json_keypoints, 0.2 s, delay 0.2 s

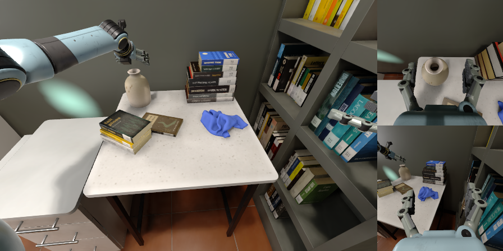R 613 -26 1032, 50 87 -7, 87 -49 5, 104. L 547 715 978, 57 54 -62, 69 -73 0, 99. Head 40 41. Camera 135 55 1243, 58 49 -66, 64 -77 0
{"right": {"points": [553.0, -129.6, 1040.1, 558.7, 4.8, 1028.8, 666.4, -56.4, 1034.7]}, "left": {"points": [478.6, 649.5, 1051.5, 588.0, 671.4, 977.4, 506.4, 757.8, 977.8]}, "head": [0.699, 0.715]}

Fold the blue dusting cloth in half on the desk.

{"right": {"points": [553.6, -129.8, 1039.8, 559.4, 4.7, 1028.4, 667.0, -56.6, 1034.3]}, "left": {"points": [494.1, 556.6, 1054.1, 605.9, 573.5, 980.4, 523.4, 665.4, 979.8]}}
